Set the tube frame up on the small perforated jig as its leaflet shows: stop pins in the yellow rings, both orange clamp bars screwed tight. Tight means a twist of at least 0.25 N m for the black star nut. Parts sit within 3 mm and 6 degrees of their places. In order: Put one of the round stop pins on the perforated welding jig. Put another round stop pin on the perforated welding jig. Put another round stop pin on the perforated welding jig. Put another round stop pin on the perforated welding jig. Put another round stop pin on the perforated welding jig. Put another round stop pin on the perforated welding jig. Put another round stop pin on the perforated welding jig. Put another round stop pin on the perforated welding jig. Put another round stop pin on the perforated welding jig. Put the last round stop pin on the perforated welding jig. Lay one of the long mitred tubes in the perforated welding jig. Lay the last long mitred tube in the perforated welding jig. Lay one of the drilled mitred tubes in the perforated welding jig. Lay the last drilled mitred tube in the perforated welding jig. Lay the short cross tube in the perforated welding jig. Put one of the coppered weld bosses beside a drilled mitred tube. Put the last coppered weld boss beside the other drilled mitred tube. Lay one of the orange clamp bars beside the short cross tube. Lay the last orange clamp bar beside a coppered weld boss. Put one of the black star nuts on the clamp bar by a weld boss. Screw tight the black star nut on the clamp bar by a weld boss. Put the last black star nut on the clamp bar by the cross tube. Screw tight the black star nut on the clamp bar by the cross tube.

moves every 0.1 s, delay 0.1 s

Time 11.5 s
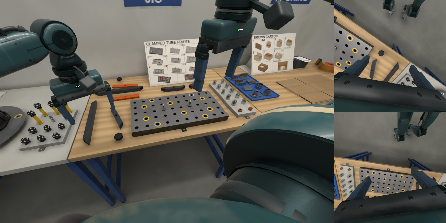C542 R530541324499600501418500443110e601506306 L443572326501600500418500442110e405527261 E465542

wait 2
L500501502501500500500
L499502505503501499500
L498502508505502499500
L498503511508503499500
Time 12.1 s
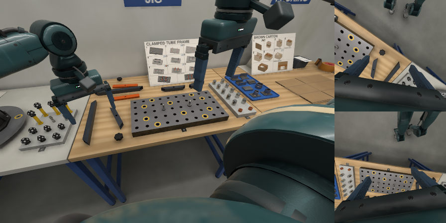C542 R530541324499600501418500443110e601506306 L443572327501600503418503443110e405527261 E465542

L498503514510505498500
L497503517512506498500
L496502520514506499500
L497500523516507499500
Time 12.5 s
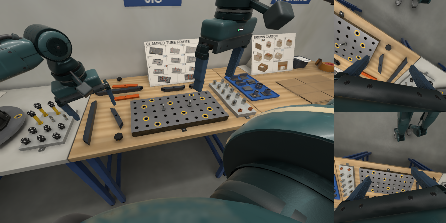C542 R530541324499600501418500443110e601506306 L442574333504598518414513451110e402529259 E465542

L496498525518508499500e490505492
L496496526521510499500e487506489
L495493526523511500500e486508488
L496489525524512501500e486509487
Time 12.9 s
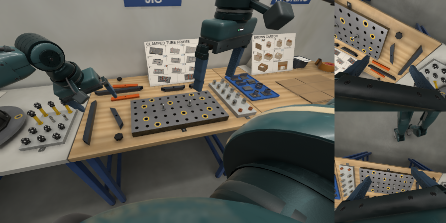C542 R530541324499600501418500443110e601506306 L440573344510589544409526468110e398532256 E465542

L497484524526513502500
L499480522528514503500
L500476518529515505500
L500471514531516507500e485512482
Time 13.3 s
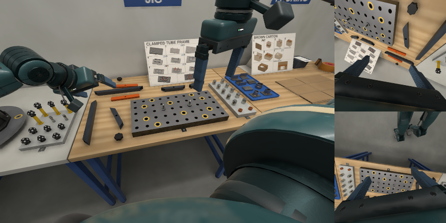C542 R530541324499600501418500443110e601506306 L439565354518567572404529497110e392537250 E465542

L494462509534515510500e484507479
L482452503537512514500e481504473
L470442496539510520500e480502469
L466439486539509525500e480500465
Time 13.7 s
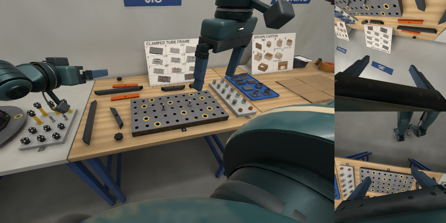C542 R530541324499600500418500443110e601505306 L436550357526534591403510524110e385540241 E465542

L471442475538509529500e482498463
L480450465536510532500
L489460457533512535500
Re501500500 L495473451529513537500e489498460
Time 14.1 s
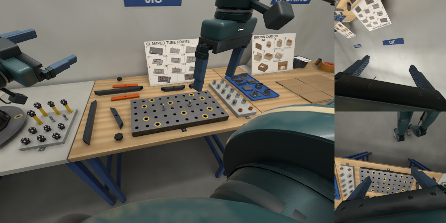C542 R530541324499600500418500443110e601506306 L423524345537490592419447527110e378539226 E465542

L501488447525514539500e491498460
L503504445521515541500e493500459
L502518444517515541500e496499461
L500531444513515542500e498499460
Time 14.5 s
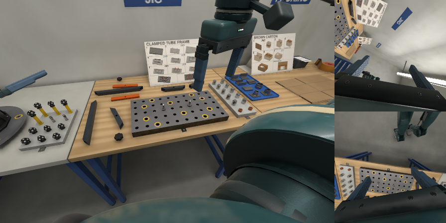C542 R530541324499600501418500443110e601506306 L423522322562489577469406512110e374538209 E465542

L495541445508514542500e500500460
L488548446504514541500e502501461
L480553447500513540500e504500464
L473555447496512539500e506499465
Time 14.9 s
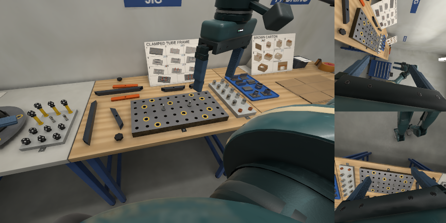C542 R530541324499600501418500443110e601506306 L420540298573524564530405501110e374539191 E465542

L467552447492510537500e507500467
L463549446489509534500
L459545446487508532500
L457539446486506529500
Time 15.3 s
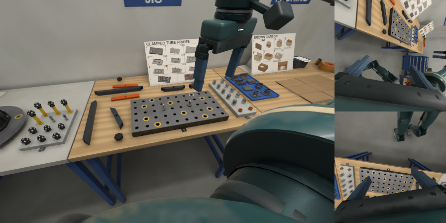C542 R530541324499600501418500443110e601506306 L408559278560562551570429502110e377538176 E465542

L457532447485504526500
L460526448484503523500
L463520450484501521500
L467514454485500518500
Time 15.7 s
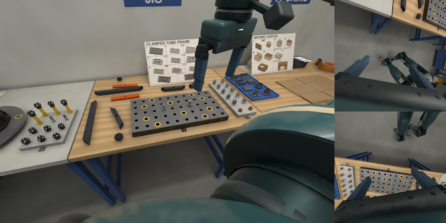C542 R530541324499600501418500443110e601506306 L388575253530591528594467509110e382539165 E465542

L471510457486500515500
L475507462487499513500
L480504467489498510500
L484502473491498508500
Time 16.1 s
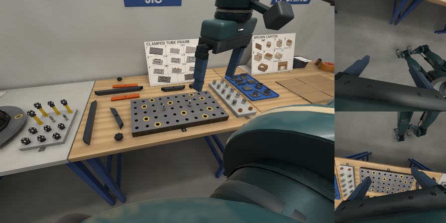C542 R530541324499600501418500443110e601506306 L376579235509599510598490514110e386539158 E465542

L488501479493499506500
L492500485495499504500
L496500492497500502500
hold
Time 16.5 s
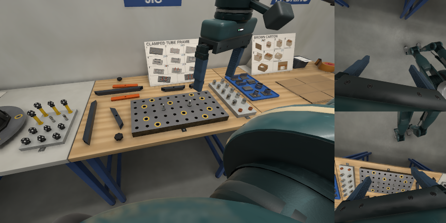C542 R530541324499600501418500443110e601506306 L371579226501600501599499517110e388539154 E465542

L500500499
L500500500
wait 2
R500500500500501500500
R502501502500503500500
R504501503500507500500
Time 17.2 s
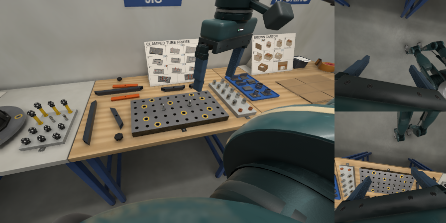C542 R530541324499600501417500444110e601506306 L371579226500600500599500516110e388539154 E465542

R506502505500511501500e505504496
R507503507501515501500e506504495
R509504509501518501500e507506495
R510506510500521501500e508508495
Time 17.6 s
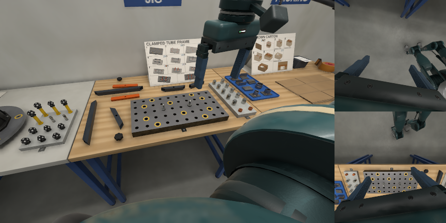C542 R533542327498600501409499460110e603507305 L371579226500600500599500516110e388539154 E465542

R512507511500524502500e509511494
R513508511500527502500e509512494
R514510512500530502500e509512494
R514512512499532502500e509514495
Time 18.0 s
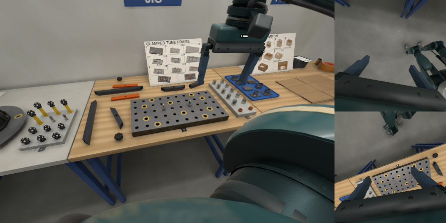C542 R539545331496600502400496496110e606512303 L371579226500600500599500516110e388539154 E465542

R514514512498533502500e509516496
R513515512498533502500e508518497
R512516512498534502500e507518498
R510518511497535501500e505519501
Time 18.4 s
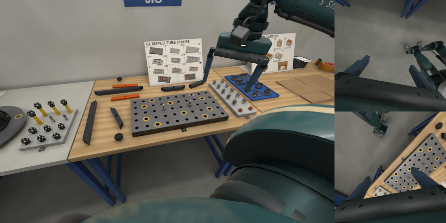C542 R545551337493600502410493544110e610518301 L371579226500600500599500516110e388539154 E465542

R508519510497535501500e504519502
R507520510497534501500e503519502
R505520510497533500500e501517504
R503521509496532500500e500519506
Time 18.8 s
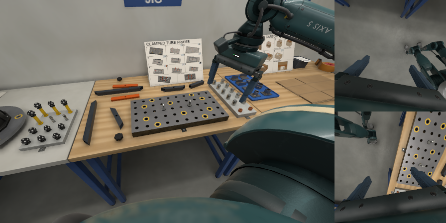C542 R548560341491600500444495583110e612527301 L371579226500600500599500516110e388539154 E465542

R501520509496531499500e499516507
R499518508497530498500e498514508 L500500500
R499518507498528498500e497513508
R498516507499526498500e498512507
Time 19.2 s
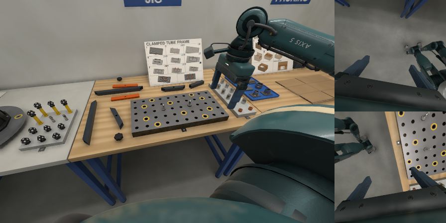C542 R548568345493600499486500599110e612533304 L371579226500600500599500516110e388539154 E465542

R498515507499524498500e496509508
R497513506499522497500e496506508
R497512505499520497500e496505508
R497510505500518497500e497504507
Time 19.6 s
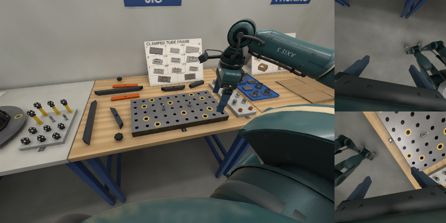C542 R547574348496600499521502598110e610537307 L371579226500600500599500516110e388539154 E465542

R498508505501516498500e498503506
R498506504501513498500e498502505
R499505503500510498500e498502504
R499504503500508498500e499502503
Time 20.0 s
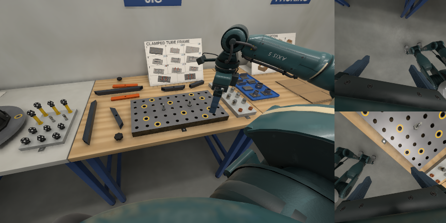C542 R546578350499600500542501591110e609539310 L371579226500600500599500516110e388539154 E465542

R499503502501505499500e500501502
hold
R500500500500501500500
hold
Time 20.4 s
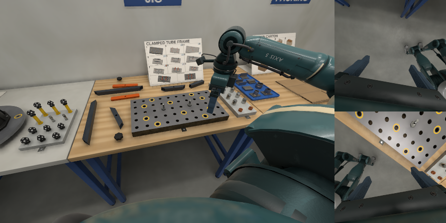C542 R546579350500600500548500588110e608539311 L371579226500600500599500516110e388539154 E465542

hold
hold
B504497495
B513491486
B525484474
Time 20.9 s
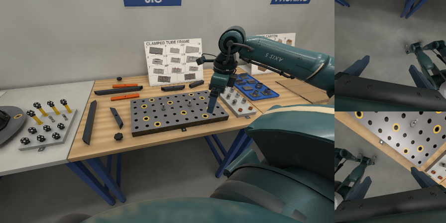C542 R546579350500600500549500587110e608539311 L371579226500600500599500516110e388539155 E465542

B535477462
B542470453
B547466447
B550464444
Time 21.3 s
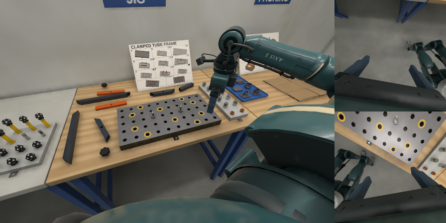C542 R546578350500600500548500587110e608539311 L371579226501600500599499516110e388539154 E465542

B551464443
B550464445
B545468449
B539473456
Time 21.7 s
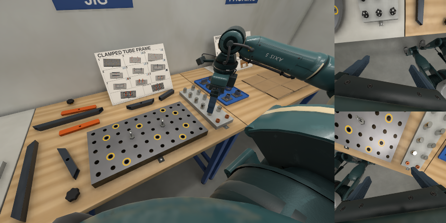C542 R546579350500600500548500587110e608539310 L371579226501600500599499516110e388539154 E465542

B530479466
B520486478
B509494490
hold
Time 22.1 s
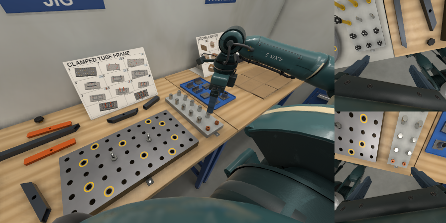C542 R546579350500600500548500587110e608539310 L371579226500600500599500516110e388539154 E465542

hold
hold
hold
hold
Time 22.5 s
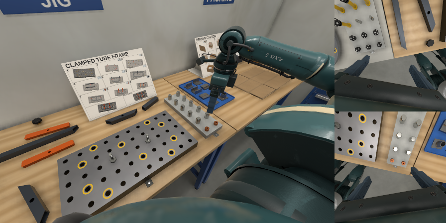C542 R546578350500600500548500587110e608539311 L371579226500600500599500516110e388539154 E465542

hold
E501500
E514501
E542504
E575507
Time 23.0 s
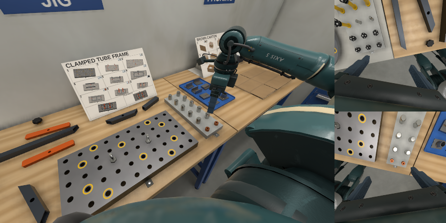C542 R548579350500600500549500587110e609539309 L371579227500600500599500515110e387539155 E465542

E602509
E611510
E599509
E569506
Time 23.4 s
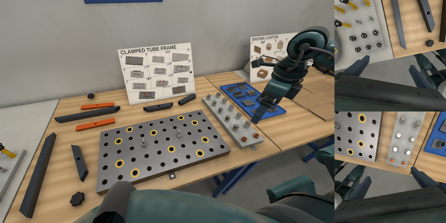C544 R588578325500600500577500564110e630538266 L379578274500600500598500479110e369539201 E486544

hold
hold
hold
hold
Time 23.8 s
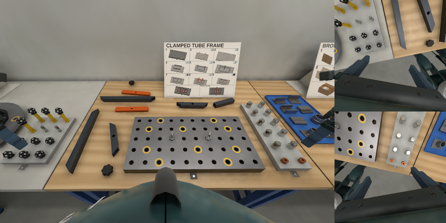C545 R608577303500600500590500544110e635538235 L393578301500600500590500457110e366538233 E500545

hold
hold
R501507504500498500460
R501516510500496500460
R502529518500491500460
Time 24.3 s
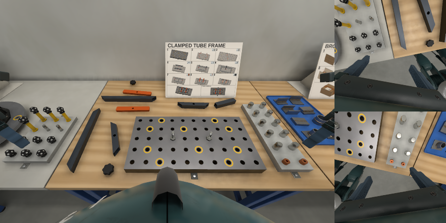C545 R608579303500600500589500545100e636538235 L393577302500600500590500456110e366538234 E500545

R503538524500486500460
R504542525500484500460
R503541524501484500465
R502536518501488500500
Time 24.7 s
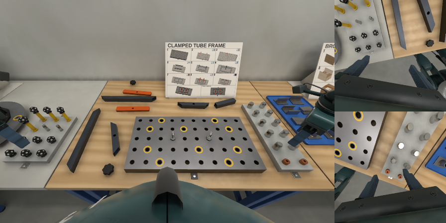C545 R610595313500600499579500562064e635540242 L393577302500600500590500456110e366538233 E500545

R502530511501492500500
R501523505
R500515502
R500508500500499500500
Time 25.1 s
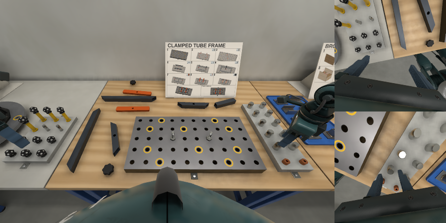C545 R610607317500600500572499569042e634542247 L393577302500600500590500456110e366538233 E500545

hold
R500500500
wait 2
R501506501500501501500
R501513501
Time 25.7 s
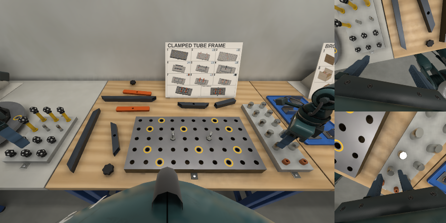C545 R611609317500600500571500570042e634542247 L393577302500600500590500456110e366538233 E500545

R501517500
R500517500
R500514500
R500510500501501501500
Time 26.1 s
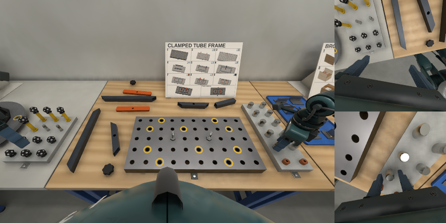C545 R611616318500600500572500569042e634543248 L393577302500600500590500456110e366538233 E500545

hold
R500501499500500500500
R500500500
R500500500500500500460
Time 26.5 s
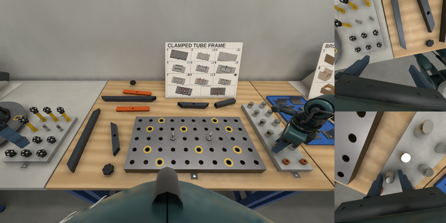C545 R611617317499600500572500569042e634544248 L393577302500600500590500456110e366538233 E500545

R500500500500500500460
R500500500500500500460
hold
hold
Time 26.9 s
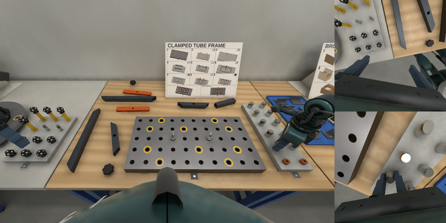C545 R611617317499600500572500569023e634544248 L393577302500600500590500456110e366538233 E500545

hold
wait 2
R500491500
R499480500
R497464502
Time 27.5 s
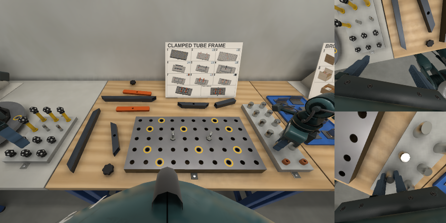C545 R611615317499600500572500569023e634544248 L393577302500600500590500456110e366538233 E500545

R492454503
R475457507
R458469512e495499527
R446483516e490501539
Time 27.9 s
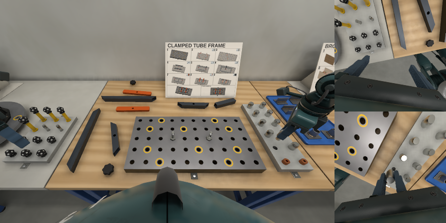C545 R603598320499600501572500569023e634542249 L393577302500600500590500456110e366538234 E500545

R441494518e486503544
R439499518
R440500517
R439500517
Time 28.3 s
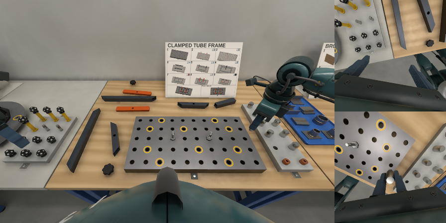C545 R578595327499600500572500569023e628543267 L393577302500600500590500456110e366538233 E500545

R440500518
R439500518
R440499518
R439499517
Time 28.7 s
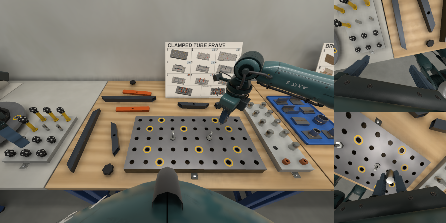C545 R552595335499600500572501569023e614546287 L393577302500600500590500456110e366538233 E500545

R440500518
R439500518e449496532
R440500518e447497527
R440499518e444497523
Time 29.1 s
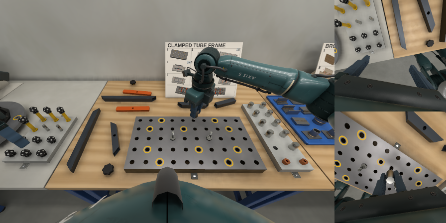C545 R526595343499600500572501569023e594546303 L393577302500600500590500456110e366538233 E500545

R440501517e442499518
R444505516
R453511514
R467520510
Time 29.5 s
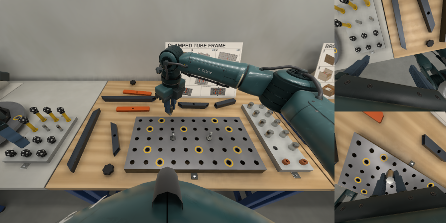C545 R502597350499600500572501569023e569546311 L393578302500600500590500456110e366538233 E500545

R481526507
R493523504
R499516501
R501508500
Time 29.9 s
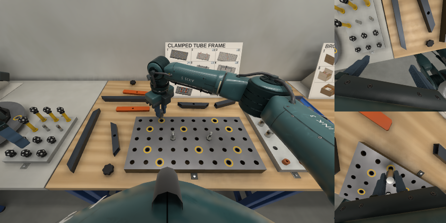C545 R495606352499600500572500569023e558550311 L393578302500600500590500456110e366538233 E500545

hold
hold
R500500500
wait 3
R501502500
R501505501499499499500
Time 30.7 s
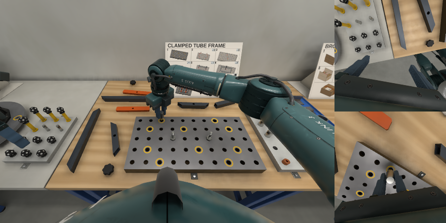C545 R495608352499600500572500569023e558551311 L393578302500600500590500456110e366538233 E500545

R501507501
R500506500
R500507500
R500509500
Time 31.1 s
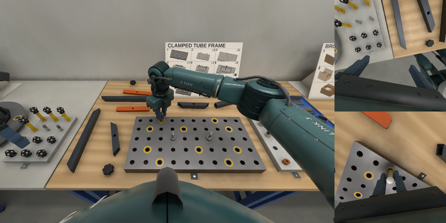C545 R495610352500600499572500570023e557552311 L393578302500600500590500456110e366538233 E500545

R500510500
R500509500
R500506500
hold
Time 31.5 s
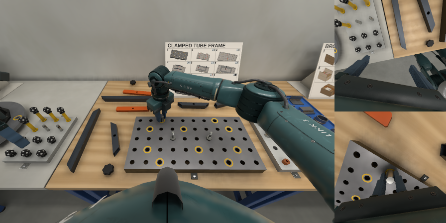C545 R495614352500600499572500570023e557554311 L393578302500600500590500456110e366538233 E500545

hold
R500502500500500500519
hold
hold
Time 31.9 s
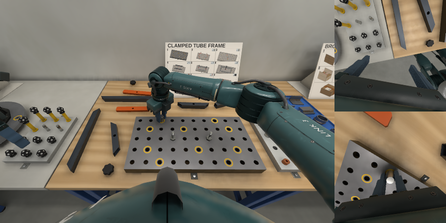C545 R495615353500600500572500570027e557554311 L393578302500600500590500456110e366538233 E500545

hold
hold
hold
R500491500
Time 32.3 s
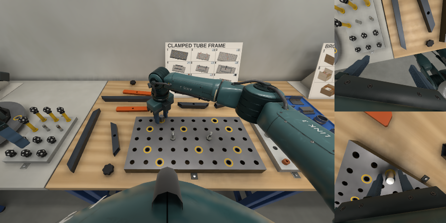C545 R495615352500600500572500570042e557554311 L393578302500600500590500456110e366538233 E500545

R502482500
R512473497
R524471493
R540478490
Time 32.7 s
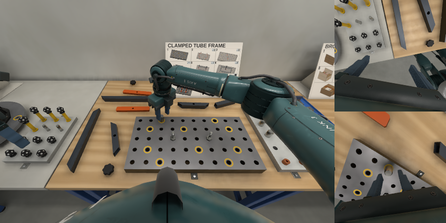C545 R498607351500600500572500570042e560551311 L393578302501600500590499456110e366538233 E500545

R552490487
R557497485
R558500484
R558501485
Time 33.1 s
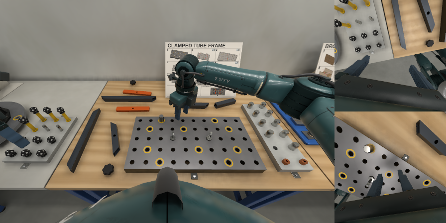C545 R520602346500600500572500570042e581548308 L393578302501600500590499456110e366538233 E500545

R558501485
R558501485
R558500484
R558500485
